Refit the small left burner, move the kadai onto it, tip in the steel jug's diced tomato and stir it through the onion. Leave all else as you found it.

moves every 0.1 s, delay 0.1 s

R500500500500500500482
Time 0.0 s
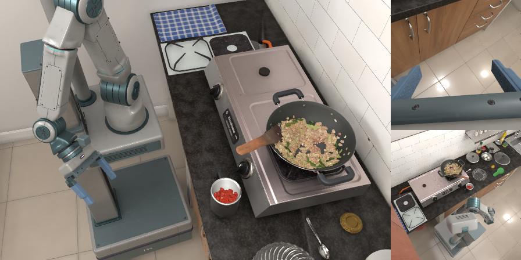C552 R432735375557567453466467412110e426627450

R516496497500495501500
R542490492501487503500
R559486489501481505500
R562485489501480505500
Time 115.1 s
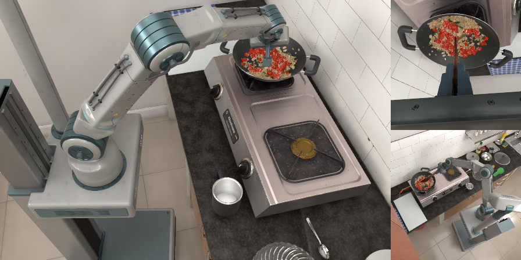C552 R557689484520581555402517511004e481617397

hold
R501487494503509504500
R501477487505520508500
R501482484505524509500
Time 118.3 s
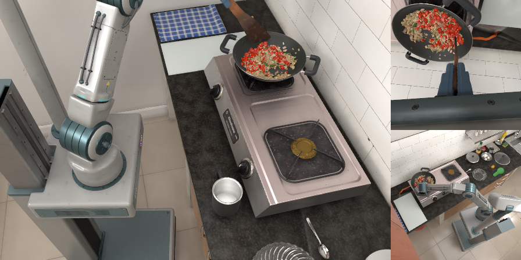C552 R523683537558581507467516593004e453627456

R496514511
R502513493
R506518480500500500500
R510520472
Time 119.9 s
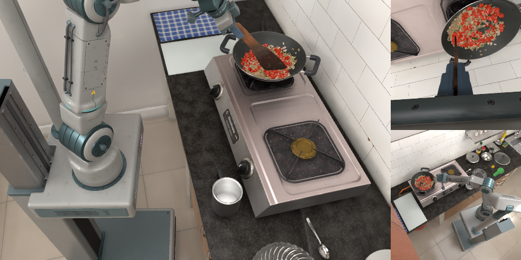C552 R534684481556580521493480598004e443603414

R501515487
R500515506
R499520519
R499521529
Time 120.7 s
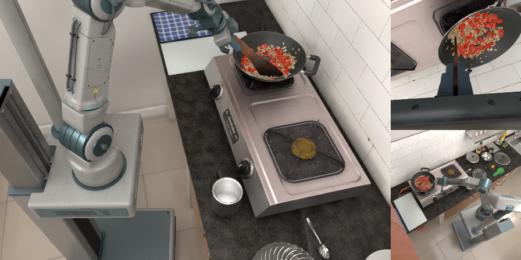C552 R533696496556580522495478597004e448608429

R498480541496498500500
R498478531495499500500
R498487514
R500496502
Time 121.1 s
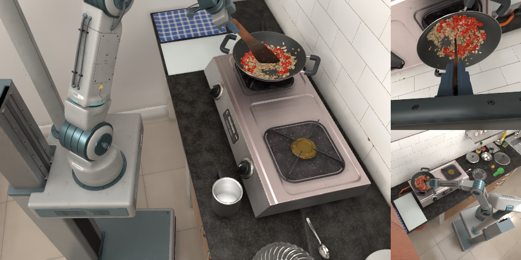C552 R531690511556581517494484599004e450612435

R501499499501499500500
R500500500501499500500
R500500500
hold
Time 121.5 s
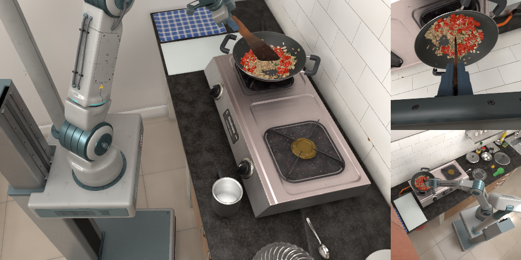C552 R531690510556581518493483598004e450611435

hold
hold
hold
R501500497500498499500
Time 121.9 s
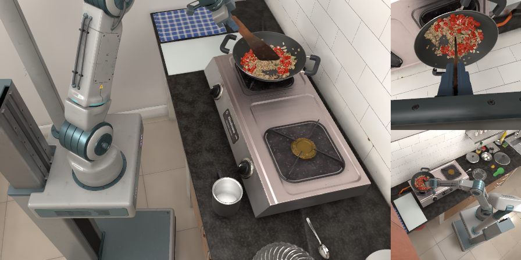C552 R532690510556581518493483598004e450611435

R508504483497487499500
R515507467495476498500
R520507460495472498500
R520507463494472499500
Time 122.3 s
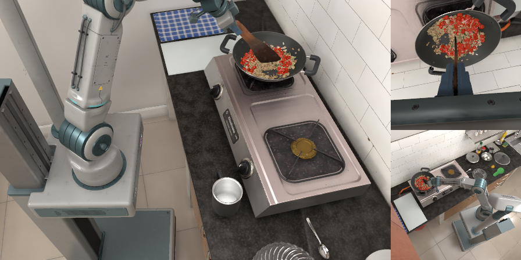C552 R537692499552580529465489593004e453608424

R522507468493472499500
R525506470494473498500
R520503469497478501500
R507497470503488509500
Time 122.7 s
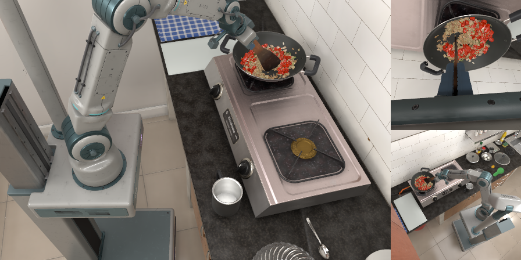C552 R547694487540582540433497574004e465609410

R494493480505496514500
R484493496505499512500
R478497514
R475501529499500499500
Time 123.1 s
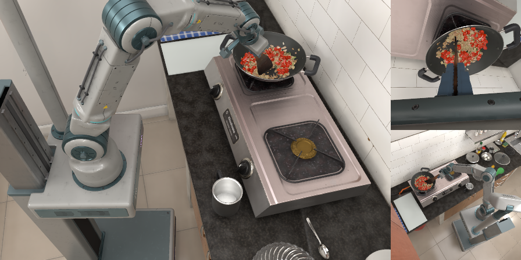C552 R543692482526585546432483571004e466609403

R476504539496500493500
R481507545494500487500e489500532
R490510543493500483500e491504536
R501511536493499481500
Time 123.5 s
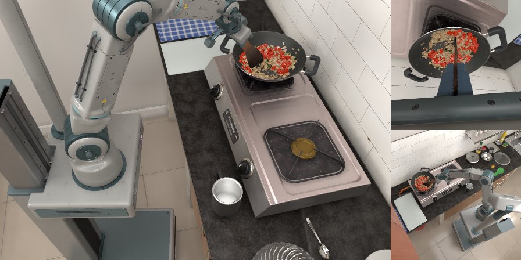C552 R533695500542583538431501573004e460608416

R511510522494498483500
R519508504496498487500
R524504485
R525499469501501501500
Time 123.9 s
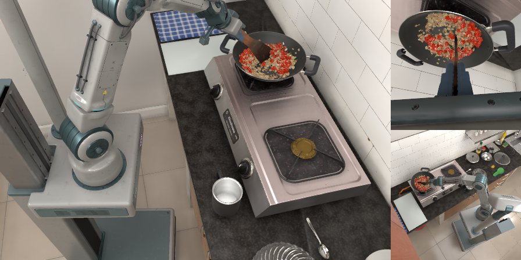C552 R538698505554576535431517570004e459611425

R523494460503502507500
R517491456505502513500e516497461
R510489458506502516500e512497463
R501488466507501518500e508498467
